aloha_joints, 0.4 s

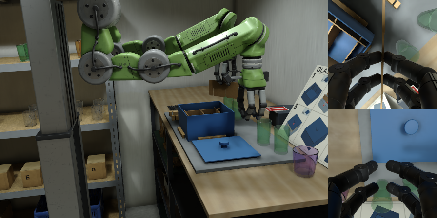R joints 8 -8 84 36 121 146 22, 524 -262 153, 0 0 -100, -3 100 0, 10, tips 18 -13 146, 18 13 146, -18 13 146, -18 -14 147. L joints -12 8 77 29 118 151 -13, 562 99 192, 1 0 -100, 79 61 1, 0, tips 18 7 146, 18 -7 146, -18 -7 146, -18 7 146. Torso joints 811. Base. Camera 134 -1187 452, 12 96 -26, 99 -14 -5
[-0.203, 0.136, 1.347, 0.514, 2.053, 2.628, -0.225, 0.00, 0.018, 0.007, 0.146, 0.018, -0.007, 0.146, -0.018, -0.007, 0.146, -0.018, 0.007, 0.146, 0.143, -0.139, 1.462, 0.635, 2.116, 2.551, 0.375, 0.08, 0.018, -0.013, 0.146, 0.018, 0.013, 0.146, -0.018, 0.013, 0.146, -0.018, -0.014, 0.147, 0.811, 0.000, 0.000, 0.000]

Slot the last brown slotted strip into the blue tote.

[-0.303, -0.064, 1.489, 0.588, 1.995, 2.695, 0.110, 0.00, 0.018, -0.008, 0.138, 0.018, 0.014, 0.134, -0.018, 0.014, 0.135, -0.018, -0.014, 0.134, 0.142, -0.140, 1.446, 0.647, 2.126, 2.538, 0.386, 0.08, 0.018, -0.013, 0.146, 0.018, 0.012, 0.146, -0.018, 0.013, 0.146, -0.018, -0.014, 0.147, 0.815, 0.000, 0.000, 0.000]
